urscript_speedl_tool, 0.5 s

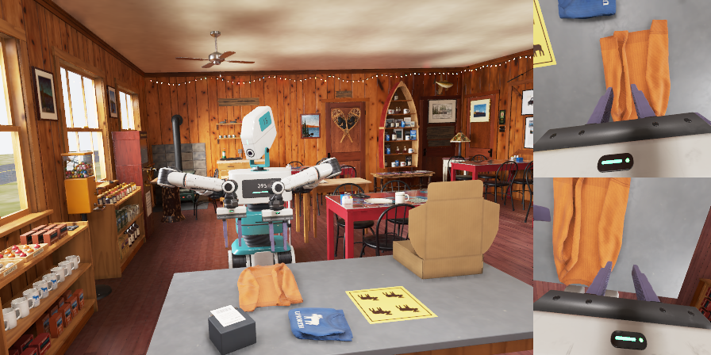R -168 496 1511, 1 100 -9, -99 0 -13, 47. L 35 500 1448, 2 99 -15, -99 0 -12, 42. Base. Camera 672, 0 13 99, 100 4 0

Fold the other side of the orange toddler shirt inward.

speedl(in_tool([0.144, 0.038, 0.041, 0.03, -0.09, 0.01]), a=5) # right
rq_move(161) # right
speedl(in_tool([-0.158, 0.008, 0.006, -0.01, -0.12, -0.01]), a=5) # left
rq_move(172) # left
set_base([0.000, 0.000, 0.000])
